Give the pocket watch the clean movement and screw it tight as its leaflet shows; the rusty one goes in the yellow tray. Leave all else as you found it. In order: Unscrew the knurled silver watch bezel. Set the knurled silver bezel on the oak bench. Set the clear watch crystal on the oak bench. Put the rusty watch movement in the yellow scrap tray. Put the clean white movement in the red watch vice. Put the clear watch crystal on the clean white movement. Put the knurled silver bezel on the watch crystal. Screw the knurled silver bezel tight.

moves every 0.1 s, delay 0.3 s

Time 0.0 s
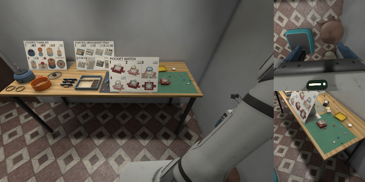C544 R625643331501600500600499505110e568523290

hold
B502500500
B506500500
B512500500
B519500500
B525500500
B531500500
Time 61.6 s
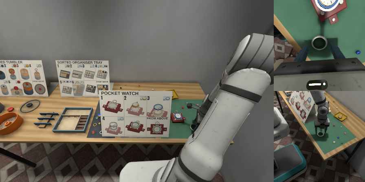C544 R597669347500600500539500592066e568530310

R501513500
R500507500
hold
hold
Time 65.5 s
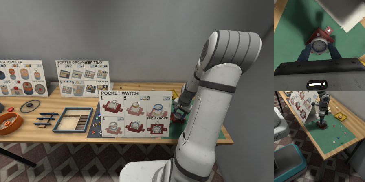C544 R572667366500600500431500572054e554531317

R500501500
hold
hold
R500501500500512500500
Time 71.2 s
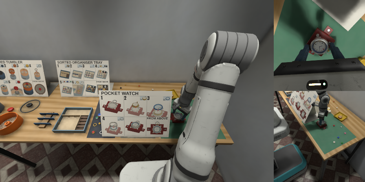C544 R572668366500600500437500577056e555531318

R500499500500507500500
R500499500500518500500
R500499500500530500500
R500499500500542500500
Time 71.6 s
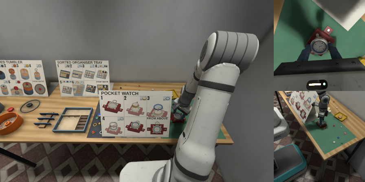C544 R572668365500600500439500579054e555531318

R500499500500549500500
R500499500500552500500
R500499500500552500500
R500499500500552500500
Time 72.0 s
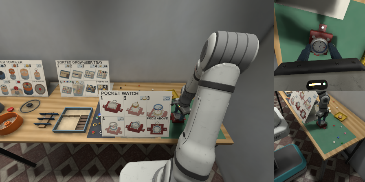C544 R572668366500600500490500600054e555531318

R500499500500552499500
R500499500500552499500
R500499500500552500500
R500499500500552500500
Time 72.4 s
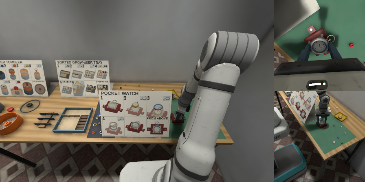C544 R572668366500600500561500580054e555531318

R500499500500552500500
R500499500500552499500
R500499500500547499500
R500499500500538500500
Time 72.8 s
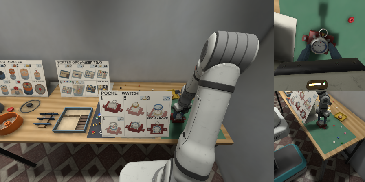C544 R572668366500600500599500517054e555531318

R500499500500526500500
hold
R500499500500503500500
hold
